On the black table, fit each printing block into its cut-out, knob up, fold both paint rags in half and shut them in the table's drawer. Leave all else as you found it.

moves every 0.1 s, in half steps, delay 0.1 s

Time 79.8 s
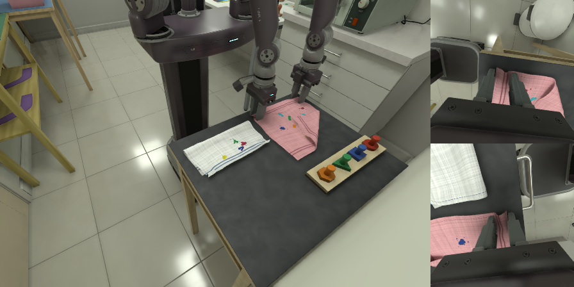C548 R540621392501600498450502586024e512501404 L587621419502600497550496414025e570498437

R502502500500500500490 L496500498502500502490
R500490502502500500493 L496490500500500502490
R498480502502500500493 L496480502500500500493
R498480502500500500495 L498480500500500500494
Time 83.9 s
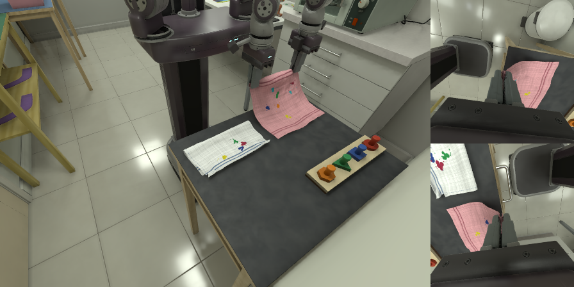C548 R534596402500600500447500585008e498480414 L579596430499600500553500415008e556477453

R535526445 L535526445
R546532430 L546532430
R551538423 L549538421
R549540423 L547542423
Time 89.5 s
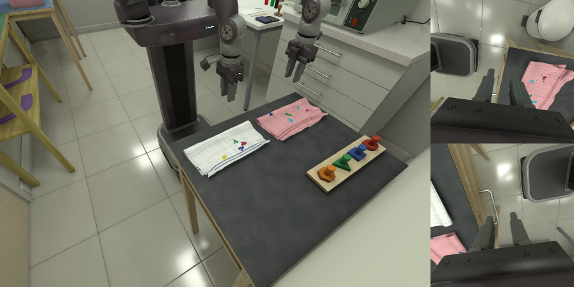C548 R514612408500600500447500585032e482496428 L579604430499600500553500415032e548495465

hold
hold
hold
R498516498495500494500
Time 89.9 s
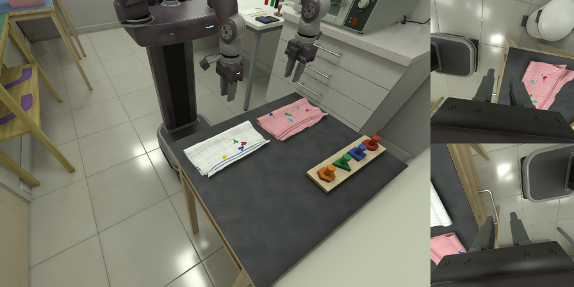C548 R514612408500600500447500585032e482496428 L579604430499600500553500415032e548495465

R499536494491498487500
R501556488486498479500
R505568484484498475500
R505576484484498473500
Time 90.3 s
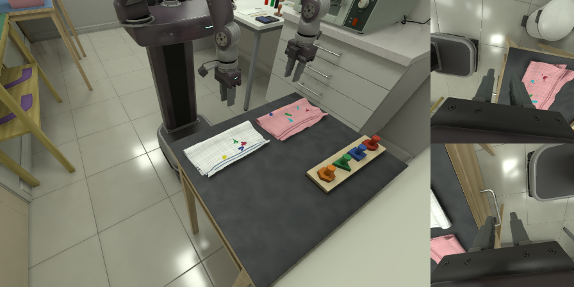C548 R514619406508600495447509584032e483500427 L578604430499600500553500415032e548495465

R509576485484498475500
R511574487488498483500
R511570489
R511560491
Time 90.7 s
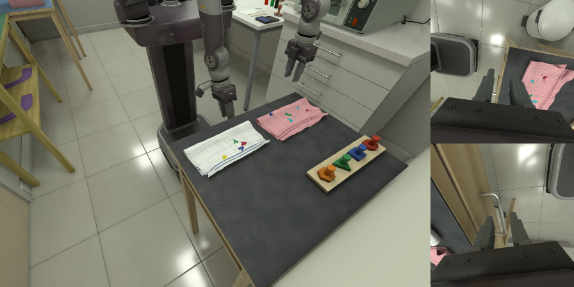C548 R516637403523596485448526582032e487517423 L578604430499600500553500415032e548495465

R509544493
R504524496
hold
hold
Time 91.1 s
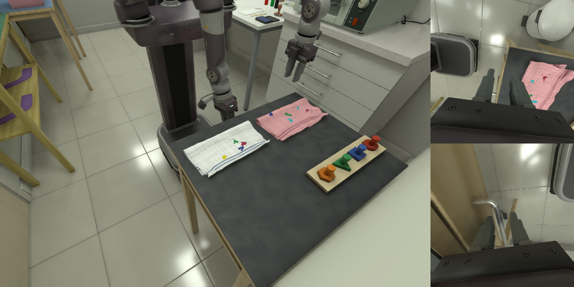C548 R518645401524596484448526582032e488523422 L579604430499600500553500415032e548495465

hold
hold
R500498502500500500468
hold
R498498500
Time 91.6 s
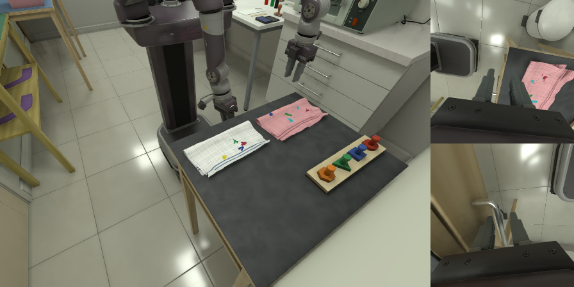C548 R518645401524596484448526582016e488523422 L579604430499600500553500415032e548495465

hold
R493500507502500502500
R484502522505500506500
R469502539509502513500
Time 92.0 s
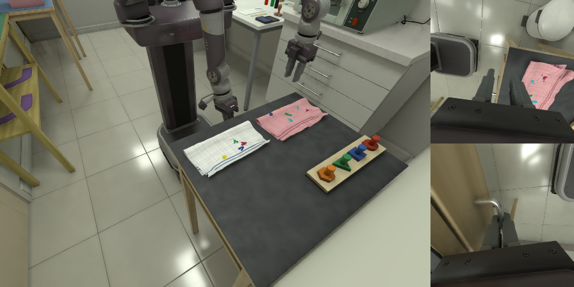C548 R519645401524596484448526581010e488523422 L579604430499600500553500415032e548495465

R452502567516502523500
R439502584521502528500e508490525
R432502594521502530500e507494534
R429502601517502529500e508496541
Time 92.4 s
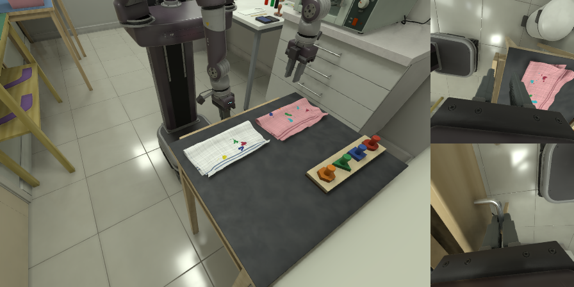C548 R513645410513599492447514584010e489520425 L579604430499600500553500415032e548494465

R429502601512500519500e504496548
R429504601505500512500e508496549 Le502504496
R429504599e513496553 Le502506498
R429504599e515500557 Le500506498
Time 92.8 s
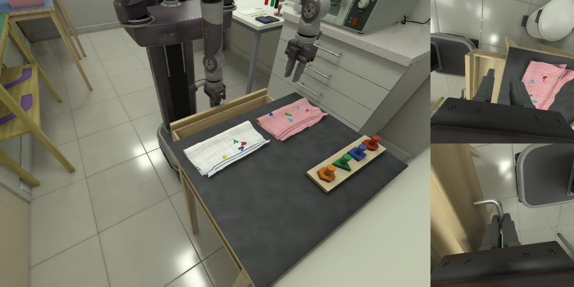C548 R501645429503600499447503584010e490518435 L578604430499600500553500415032e548495465

R430504595503500506500
R436504588
R446504571
R458504550
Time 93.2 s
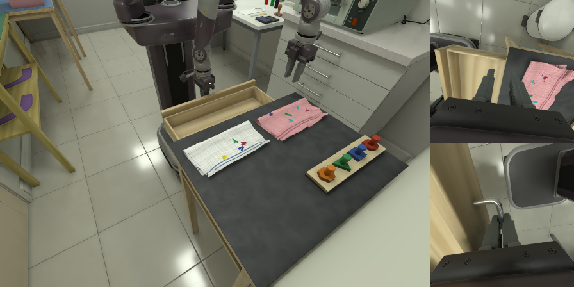C548 R490645447503600499447503585010e492518448 L579604430499600500553500415032e548495466

R470504529503500506500
hold
hold
hold
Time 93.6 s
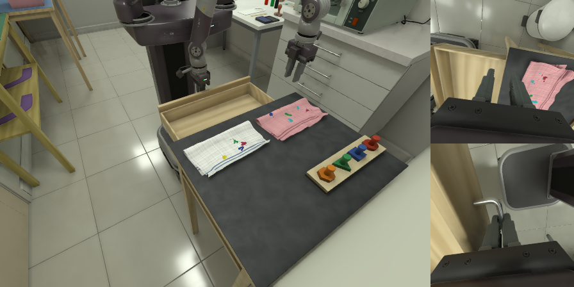C548 R486645453502600499446502584010e492518454 L579604430499600500553500415032e548495466

R498498500500500500500
hold
hold
hold
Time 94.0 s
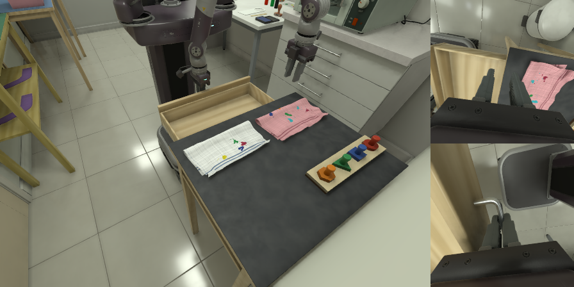C548 R486645453502600499446502584010e492518453 L578604430499600500553500415032e548495466

hold
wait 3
R498498500500500500524 L498498500500500500503
hold
hold
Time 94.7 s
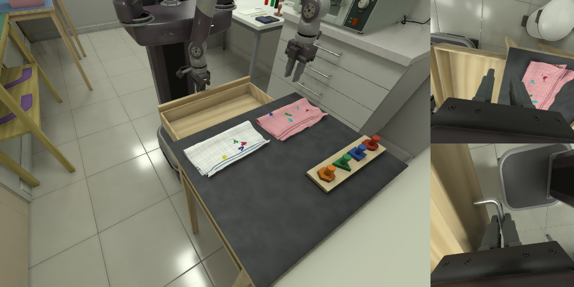C548 R486645453502600499446501584027e492518453 L579604430499600500553500415033e548495465

hold
hold
R498488500500500502500 L492498497
R496472500500500504500 L485498489
R496444500 L476500478
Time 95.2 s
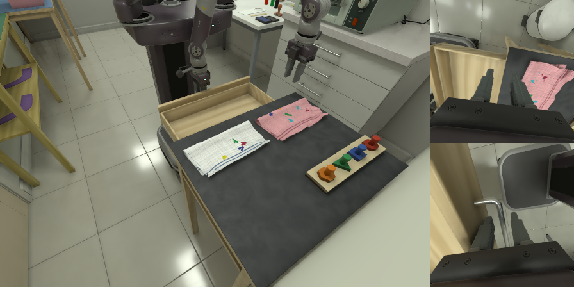C548 R486644453501600500446501584034e492517453 L578604430499600500553500415035e547495465

R496416500 L469500471
R497400494 L463502463
R499398484 L456502458
R498418458 L452502454
